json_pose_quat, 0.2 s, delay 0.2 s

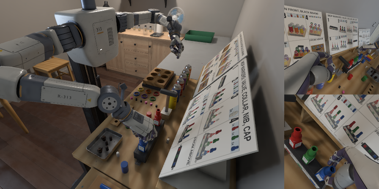R 519 -316 132, -4 5 -100, 94 33 -2, 28, tips 15 25 124, 23 68 125, 7 68 125, -10 41 66, -22 39 59. L 455 154 284, -26 -72 -64, -94 34 0, 0, tips 33 -78 95, 28 -110 121, 5 -40 64, -9 -38 59, -22 -37 55. Base. Camera 684 -635 601, -37 71 -60, 89 46 -1
{"right": {"position": [0.519, -0.316, 0.132], "rotation": [0.031, -0.580, -0.814, -0.011], "gripper": 0.028, "thumb": [0.015, 0.025, 0.124], "index": [0.023, 0.068, 0.125], "middle": [0.007, 0.068, 0.125], "ring": [-0.010, 0.041, 0.066], "little": [-0.022, 0.039, 0.059]}, "left": {"position": [0.455, 0.154, 0.284], "rotation": [0.346, 0.519, -0.743, 0.244], "gripper": 0.000, "thumb": [0.033, -0.078, 0.095], "index": [0.028, -0.110, 0.121], "middle": [0.005, -0.040, 0.064], "ring": [-0.009, -0.038, 0.059], "little": [-0.022, -0.037, 0.055]}, "base": [0.000, 0.000, 0.000]}

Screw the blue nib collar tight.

{"right": {"position": [0.521, -0.318, 0.133], "rotation": [0.035, -0.341, -0.939, -0.004], "ring": [-0.010, 0.041, 0.065], "little": [-0.021, 0.039, 0.059]}, "left": {"position": [0.456, 0.153, 0.284], "index": [0.028, -0.111, 0.121], "middle": [0.005, -0.041, 0.064], "ring": [-0.010, -0.038, 0.058], "little": [-0.022, -0.037, 0.054]}}
